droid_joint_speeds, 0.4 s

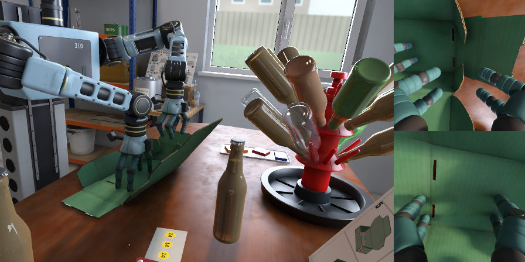R joints 88 24 -109 95 -94 71 152, 451 -59 770, 0 0 -100, -16 99 0, 107, tips 18 -61 131, 19 62 131, -19 61 131, -19 -61 131. L joints 115 30 -126 102 -72 65 151, 464 124 855, 0 0 -100, 0 100 0, 52, tips 19 34 118, 19 -34 117, -19 -34 117, -19 35 117. Torso joints 623. Base. Camera 907 -622 1136, -41 87 -29, 89 44 7

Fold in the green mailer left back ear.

[-0.01, 0.00, -0.01, -0.01, -0.01, -0.01, 0.00, 0.04, 0.000, 0.000, 0.000, 0.000, 0.000, 0.000, 0.000, 0.000, 0.000, 0.000, 0.000, 0.000, -0.03, -0.01, 0.00, -0.02, -0.01, -0.01, 0.00, 0.53, 0.000, 0.000, 0.000, 0.000, 0.000, 0.000, 0.000, 0.000, 0.000, 0.000, 0.000, 0.000, 0.000, 0.000, 0.000, 0.000]
